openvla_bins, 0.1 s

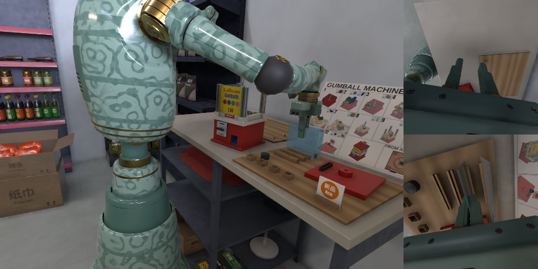R 363 -1 840, -3 96 29, 86 -13 50, 2. L 38 -447 1321, -3 96 29, 98 -2 18, 30. Base. Camera 1143, 3 -96 -29

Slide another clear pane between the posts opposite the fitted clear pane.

128 124 127 128 128 128 0 128 128 128 128 128 128 69 128 128 128
